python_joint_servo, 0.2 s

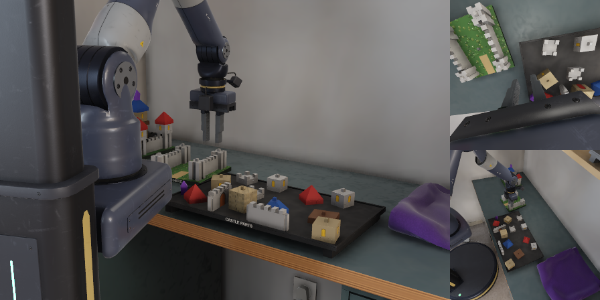R joints 12 45 89 1 45 2, 509 -92 881, 1 1 -100, -26 -97 -1, 26. Torso joints 527. Base. Camera -829 -439 1202, 94 22 -25, 23 -97 1
arm.servo_j([0.206, 0.786, 1.557, 0.012, 0.790, 0.043])
arm.gripper.move(0.026)
torso.move(0.527)
base.move(0.000, 0.000, 0.000)

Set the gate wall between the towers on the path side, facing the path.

arm.servo_j([0.275, 0.705, 1.719, 0.010, 0.715, -0.024])
